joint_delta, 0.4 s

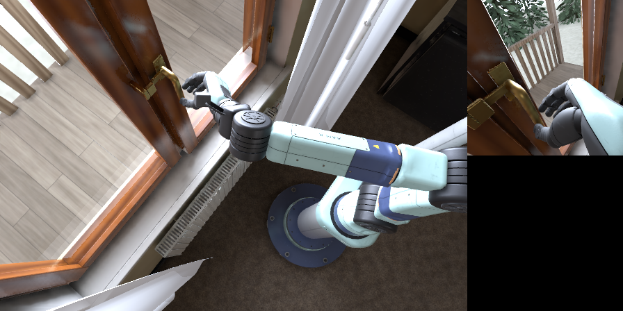R joints 71 3 5 89 -51 50 127, 149 -566 1233, 33 -70 -63, -91 -42 0, 20, tips 15 29 124, 21 64 126, 4 64 125, -12 65 122, -28 67 109. Camera 352 -268 1895, -22 -17 -96, -61 80 -1

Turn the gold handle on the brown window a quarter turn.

R494538497489476486533480t502526490i499484495m500493498r500493500l500494500
